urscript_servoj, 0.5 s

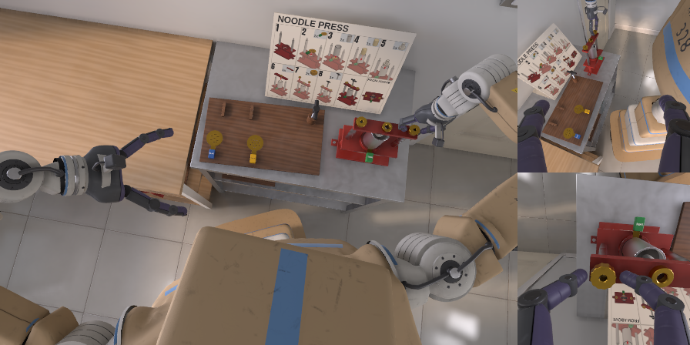R joints 97 76 -111 93 -75 1 40, 315 -526 1017, 0 0 -100, 37 93 0, 38, tips 0 -28 146, 0 27 146. L joints 99 53 -58 128 -61 34 -172, 289 96 1330, -3 -77 -64, -100 5 -1, 126, tips 0 75 146, 0 -74 147. Torso joints 657. Base. Camera 134 -27 1921, 19 -4 -98, -25 -97 0
servoj([1.6973, 1.3192, -1.9399, 1.6309, -1.3163, 0.0175, 0.6907]) # right
rq_move(178) # right
set_thumb([0.000, -0.028, 0.146]) # right
set_index([0.000, 0.027, 0.146]) # right
servoj([1.7307, 0.9172, -1.0206, 2.2292, -1.0607, 0.5864, -3.0011]) # left
rq_move(0) # left
set_thumb([0.000, 0.075, 0.146]) # left
set_index([0.000, -0.074, 0.147]) # left
set_torso([0.657])
set_base([0.000, 0.000, 0.0000])

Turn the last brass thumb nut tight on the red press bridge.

servoj([1.7605, 1.3118, -2.0267, 1.6421, -1.2905, 0.0237, -0.5009]) # right
set_thumb([0.000, -0.027, 0.146]) # right
set_base([0.000, 0.000, -0.0001])
